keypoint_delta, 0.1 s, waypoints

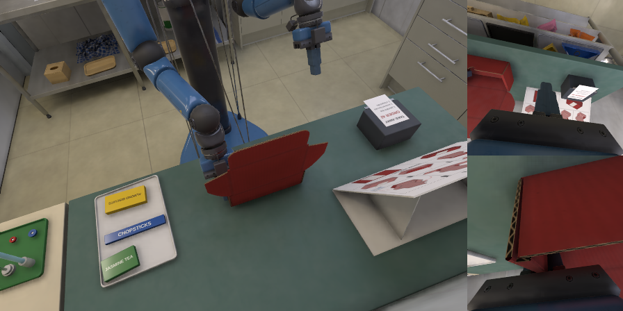R -80 664 313, 18 81 -56, 95 1 32, 13. L 194 521 637, 16 86 -48, 95 0 33, 0. Base. Camera 1514, -8 83 55, 100 10 0

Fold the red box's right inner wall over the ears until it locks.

R500503499484499495517499505 L500500499505500501496500498 B500500500
